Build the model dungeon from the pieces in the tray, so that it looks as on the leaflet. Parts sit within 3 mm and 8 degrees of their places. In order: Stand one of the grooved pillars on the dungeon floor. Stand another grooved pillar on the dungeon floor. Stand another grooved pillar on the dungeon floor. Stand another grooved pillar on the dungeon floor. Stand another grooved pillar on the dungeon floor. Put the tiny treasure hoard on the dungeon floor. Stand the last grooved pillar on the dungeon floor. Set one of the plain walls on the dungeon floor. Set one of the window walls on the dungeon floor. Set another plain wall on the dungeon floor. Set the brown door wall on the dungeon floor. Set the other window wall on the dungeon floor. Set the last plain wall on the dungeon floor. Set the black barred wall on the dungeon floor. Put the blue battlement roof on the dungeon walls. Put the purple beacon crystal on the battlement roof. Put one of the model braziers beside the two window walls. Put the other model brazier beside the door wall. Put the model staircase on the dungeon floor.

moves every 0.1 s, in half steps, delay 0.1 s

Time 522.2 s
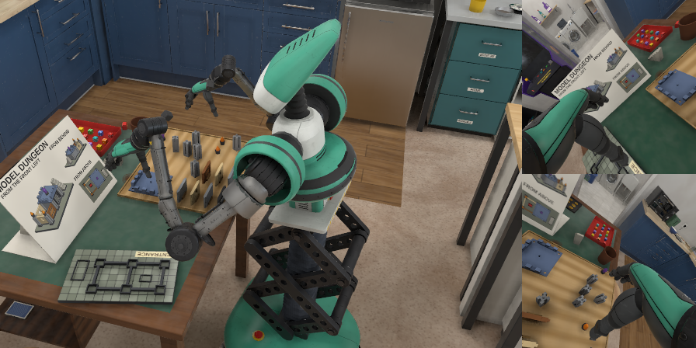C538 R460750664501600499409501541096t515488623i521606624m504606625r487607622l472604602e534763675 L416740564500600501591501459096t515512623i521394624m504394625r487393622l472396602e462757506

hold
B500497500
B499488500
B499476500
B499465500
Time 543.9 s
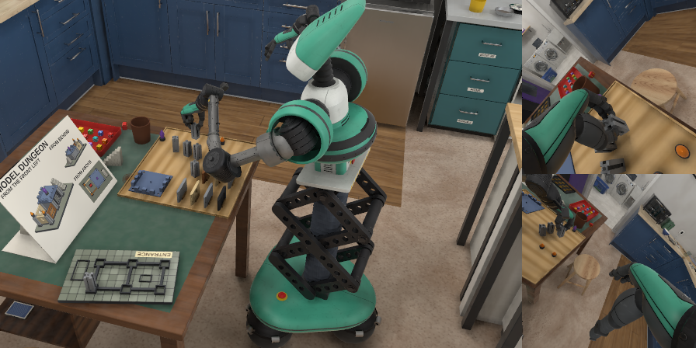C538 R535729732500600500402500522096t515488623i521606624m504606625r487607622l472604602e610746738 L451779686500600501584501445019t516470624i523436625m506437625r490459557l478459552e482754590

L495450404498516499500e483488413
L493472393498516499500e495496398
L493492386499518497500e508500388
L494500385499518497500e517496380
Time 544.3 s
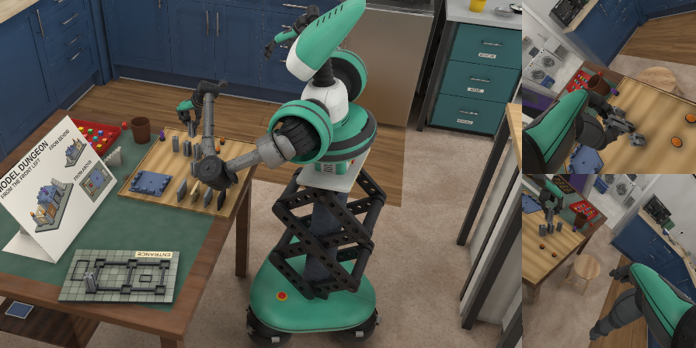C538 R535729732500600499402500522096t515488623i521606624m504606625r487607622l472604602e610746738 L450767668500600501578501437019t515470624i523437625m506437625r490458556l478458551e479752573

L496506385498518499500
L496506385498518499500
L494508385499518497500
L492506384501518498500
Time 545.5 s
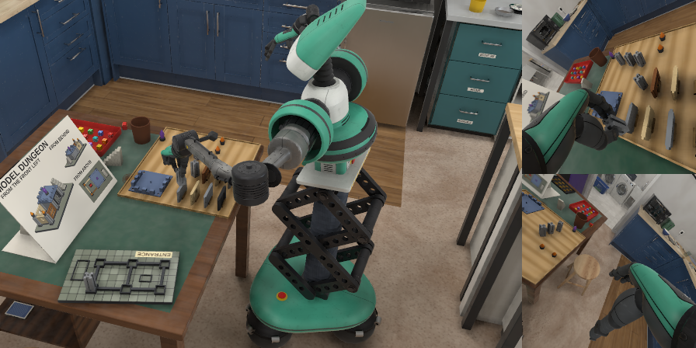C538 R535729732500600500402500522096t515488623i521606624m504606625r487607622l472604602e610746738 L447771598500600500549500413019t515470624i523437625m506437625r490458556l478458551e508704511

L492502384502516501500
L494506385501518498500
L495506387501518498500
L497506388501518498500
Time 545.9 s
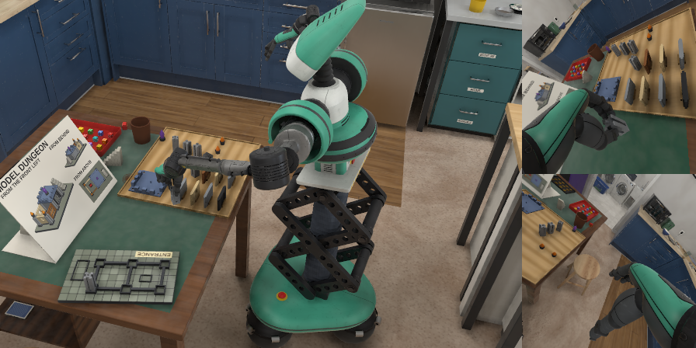C538 R535729732500600500402500522096t515488623i521606624m504606625r487607622l472604602e610747738 L445772574499600501539501408019t515470624i523437625m506437625r490458556l478458551e519693509

L497506388498518499500
L495508387498518499500
L495508387499518497500
L495506387499520497500
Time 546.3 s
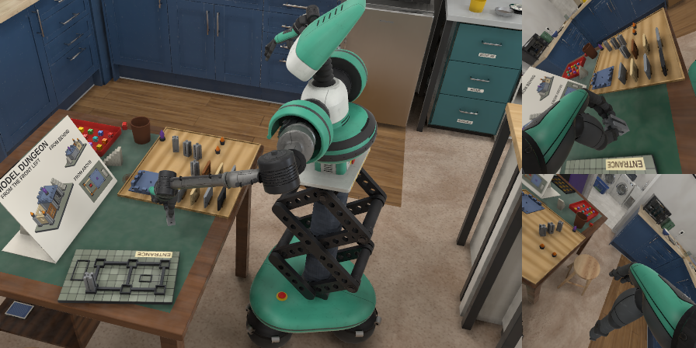C538 R535729732500600499402500522096t515488623i521606624m504606625r487607622l472604602e610747738 L444773550499600501528501404019t515470624i523437625m506437625r490458556l478458551e524695507

L495506387498520499500
L494508389498518499500
L494508389498518499500
L492508388498518499500t501484495i500506498r500499499
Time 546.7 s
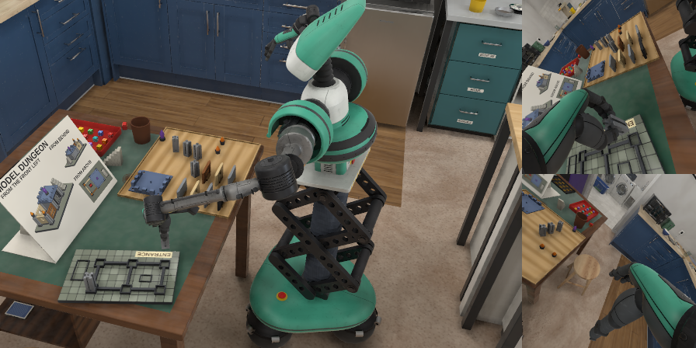C538 R535729732500600500402500522096t515488623i521606624m504606625r487607622l472604602e610747738 L443774526500600501515501401019t515470624i523437625m506437625r490458556l478458551e522699507

L494518395498516499500
L497538411499514497500
L498550437499510497500
L498552470
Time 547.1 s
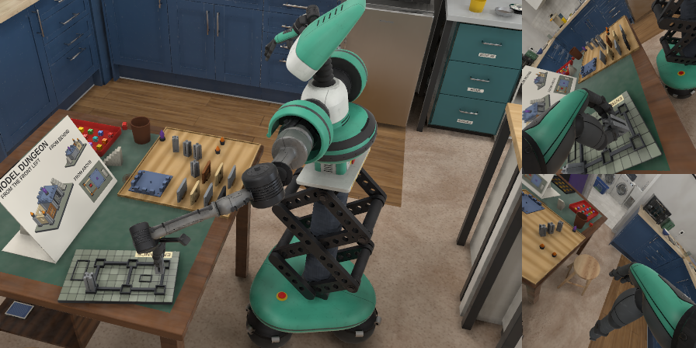C538 R535729732500600500402500522096t515488623i521606624m504606625r487607622l472604602e610747738 L442778504499600501504501400019t515470624i524437625m506437625r490457556l478458551e513708508

L499538491
L500518500498502499500
hold
hold
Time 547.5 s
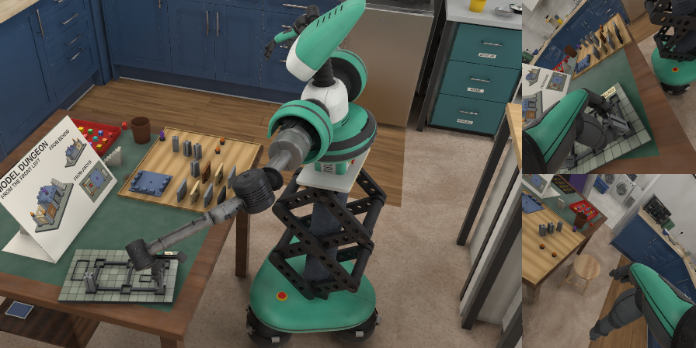C538 R535729732500600500402500522096t515488623i521606624m504606625r487607622l472604602e610747738 L442786500500600501501501400019t515470624i524437625m506437625r490457556l478458551e508713510

L500508500497500501500
L501516498497502501500
L503516499
L502514501
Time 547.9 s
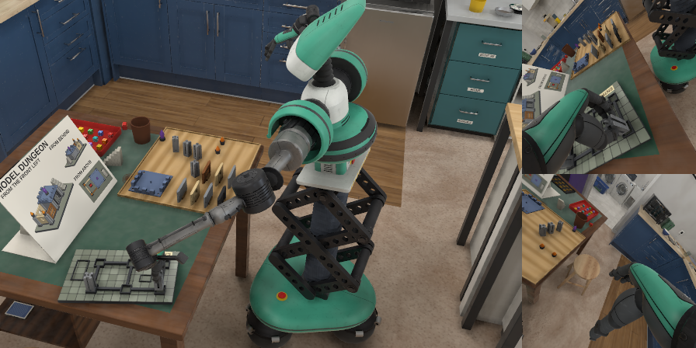C538 R535729732500600500402500522096t515488623i521606624m504606625r487607622l472604602e610747738 L442788500500600499500499400019t515470624i524437625m506437625r490457556l478458551e508714510

L500512500
L500510500
L500508500
L500508500
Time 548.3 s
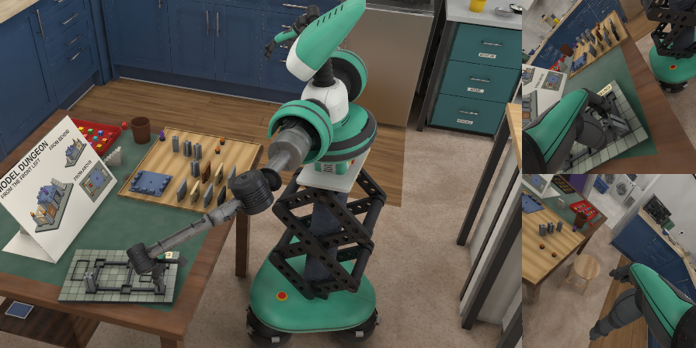C538 R535729732500600500402500522096t515488623i521606624m504606625r487607622l472604602e610747738 L442790500500600499500499400019t515470624i524437625m506437625r490457556l478458551e507715511

L500506500
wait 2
Lt501488496i499504499m500507497
Lt500496499i500501500m500502499
L500502500t500501500i500499500m500499500
Lt500501500i500499500m500499500
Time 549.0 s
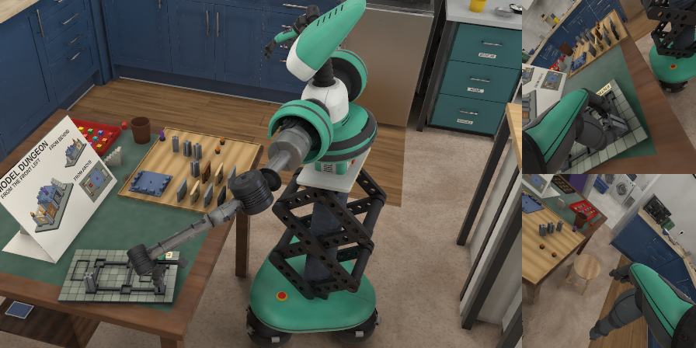C538 R535729732500600500402500522096t515488623i521606624m504606625r487607622l472604602e610747738 L442791500500600499500499400020t515471624i524436625m506436625r490457556l478458551e507715511

Lt500502500i500498500m500498500
Lt500502500i500497500m500498500
Lt500505500i500494500m500493500r500501501l500501501
Li500496500m500494500r500501502l500500503
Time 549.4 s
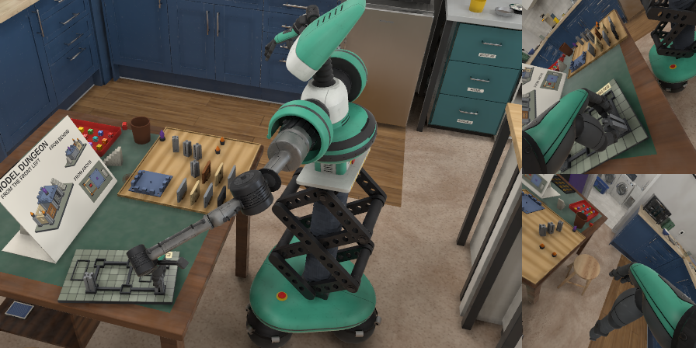C538 R535729732500600500402500522096t515488623i521606624m504606625r487607622l472604602e610747738 L442792500500600499500499400025t515473624i524433625m506434625r490457556l478458551e507715511

Li500497500r500501505l500501503
Lr500501504l501502506
L500496500r500501507
L500480500l500500503
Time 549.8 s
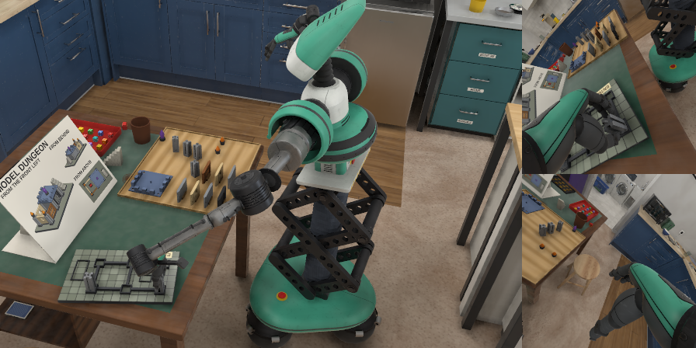C538 R535729732500600500402500522096t515488623i521606624m504606625r487607622l472604602e610747738 L442792500500600499500499400034t515477624i524429625m506428625r490459560l478460556e507715511

L500458504r500501504l500500502
L500440523r500500502
L499436549t500502500i500498500m500499500
L496456580500498500500l501500501
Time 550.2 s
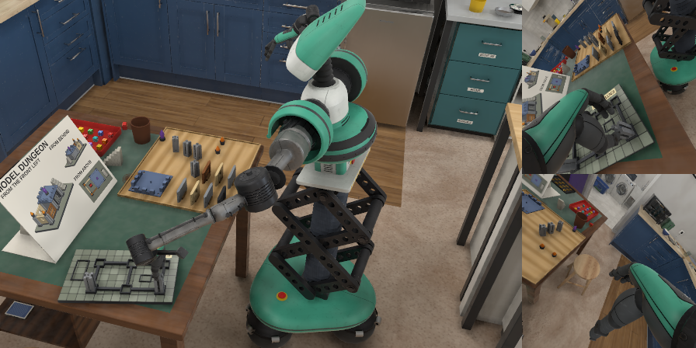C538 R535729732500600500402500522096t515488623i521606624m504606625r487607622l472604602e610747738 L442782503500600499500499400034t515478624i524429625m506428625r490460565l478461559e510711510

L495482605m500499500
L494498615
L494500615
L494502615502498501500
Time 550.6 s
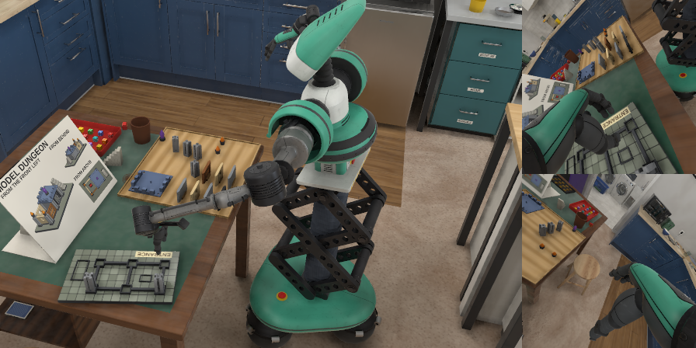C538 R535729732500600500402500522096t515488623i521606624m504606625r487607622l472604602e610747738 L441778525500600499501499400037t515479624i524427625m506427625r490459566l479461559e515705508

L494500615
L494500615501498498500
L494500615501498498500
L494502615
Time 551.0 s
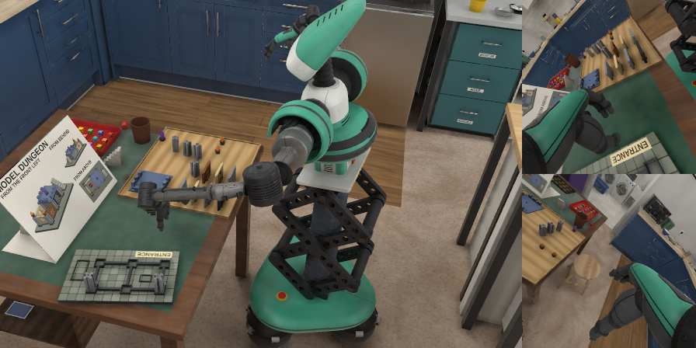C538 R535729732500600500402500522096t515488623i521606624m504606625r487607622l472604602e610746738 L439778549500600499502499400037t515479624i524427625m506427625r490459566l479461559e514705508

L494502615502498501500
L494500615
L494500615
L494500615500498500500
